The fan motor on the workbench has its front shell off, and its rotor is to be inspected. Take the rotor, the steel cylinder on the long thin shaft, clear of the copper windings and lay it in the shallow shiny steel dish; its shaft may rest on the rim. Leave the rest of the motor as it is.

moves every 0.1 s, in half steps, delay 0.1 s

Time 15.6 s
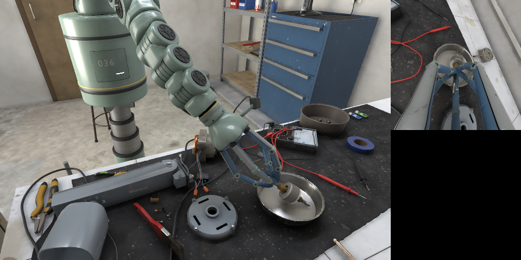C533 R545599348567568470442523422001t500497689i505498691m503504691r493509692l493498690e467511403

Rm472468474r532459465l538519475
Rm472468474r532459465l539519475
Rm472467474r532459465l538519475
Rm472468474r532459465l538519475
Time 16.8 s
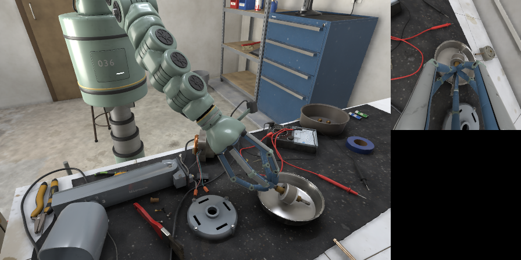C533 R544601348567568470442523422010t500492689i510497692m506508691r491513692l488496691e466513402

Rt500492502r498503500l494498501
Rm502503500l499500501
R499496502t500496501i503499500m502503500r499501500l499500500
R496488502m502502501
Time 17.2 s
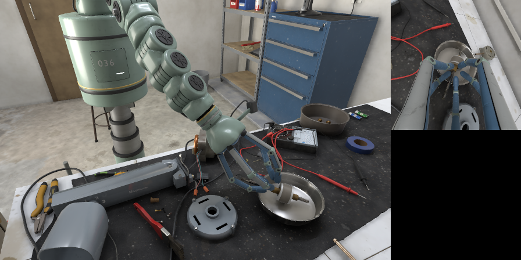C533 R544601348567568470442523422025t500483691i517494691m511515691r488517692l482494692e466513402

R491474503t500494500i505498500m503504501r498503500l496499500e503462499
R479460506t500490500i509497500m506508500r495507500l491497500e494444494
R469448513t500495500i504499500m503504500r498503500l496499500
R450440517t500493500i507498500m504506500r496506500l493498500
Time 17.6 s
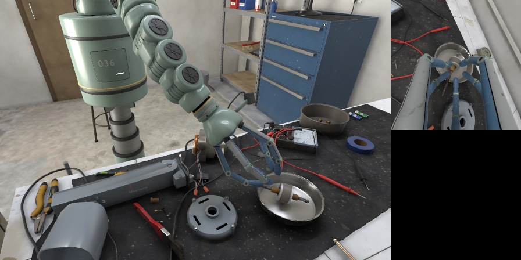C533 R541594349567567470442523422041t500474691i525492691m515521691r484522691l475492691e465506402

R447442522t500491500i509497500m506508500r494508500l491497500
R449450522t500485500i514495500m509512500r491512500l486495500
R463466516t500484500i516495500m510514500r490514500l484495500
R485486512503498502500t500488500i512496500r493509500l488496500
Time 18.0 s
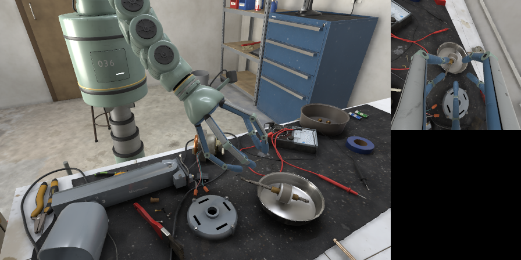C533 R530583352567567469442522422067t500460691i537488691m523532692r477532692l463488691e459489402

R497498508
R499502504
hold
hold
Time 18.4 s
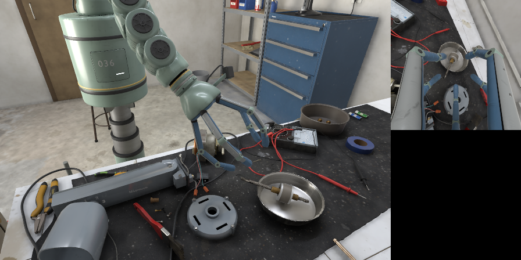C533 R529582353567568470442522422084t500452691i546485691m528539692r472539691l454485691e458486402

hold
R501502503
hold
hold
hold
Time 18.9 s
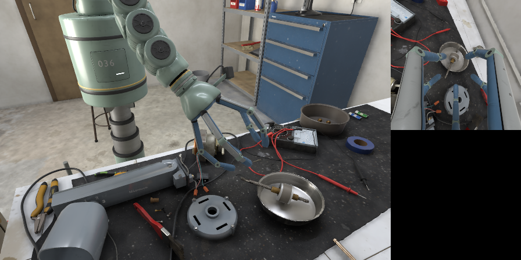C533 R529583353567568470442523422084t500452691i546485691m528539692r472539691l454485691e458487402

hold
hold
hold
hold
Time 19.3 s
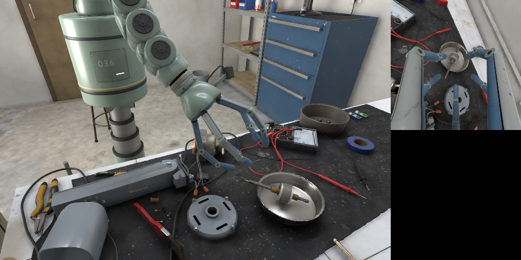C533 R529582353567568470442523422084t500452691i546485691m528539692r472539691l454485691e459486402

hold
hold
hold
hold
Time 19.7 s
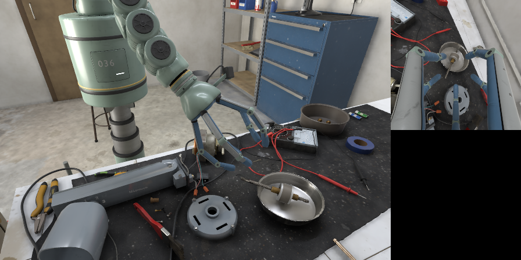C533 R529582353567568470442523422084t500452691i546485691m528539692r472539691l454485691e459486402

done
